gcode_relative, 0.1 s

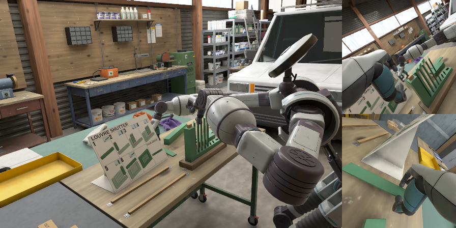R 926 -56 25, 1 1 -100, 38 93 2, 17, tips 25 31 134, 26 83 135, 9 54 84. L 567 186 325, 32 -38 -87, -57 65 -50, 29, tips 24 -24 133, 24 -92 135, 9 -54 92. Base. Camera 231 1321 708, 35 -89 -30, -93 -35 -6

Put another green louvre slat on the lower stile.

T1 G91 G1 X-5.2 Y-2.7 Z12.7 A0.1 B0.1 C-1.6 S2.3
T1 M100 (middle) 0.0 0.0 -2.0
T2 G91 G1 X0.0 Y0.0 Z0.0 A0.0 B0.0 C0.0 S29.3
